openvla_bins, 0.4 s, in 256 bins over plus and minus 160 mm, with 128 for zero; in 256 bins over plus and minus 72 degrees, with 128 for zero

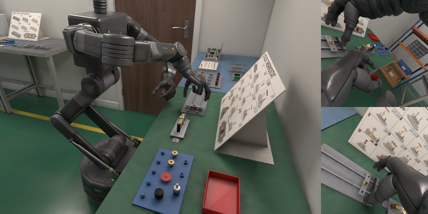R 162 -51 941, -1 87 50, 95 17 -27, 82, tips 15 -2 125, 24 96 126, 6 96 126, -10 40 66, -21 39 59. L -12 -58 947, -67 53 -52, -73 -35 59, 19, tips 15 -23 125, 15 -71 125, 6 -44 74, -10 -40 66, -21 -39 60. Base. Camera 491, 1 -87 -50

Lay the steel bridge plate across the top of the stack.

127 147 139 128 128 128 219 128 128 128 128 128 128 128 128 128 128 128 128 128 128 128 128 128 128 128 128 128 52 128 128 128 128 128 128 128 128 128 128 128 128 128 128 128 128 128 128
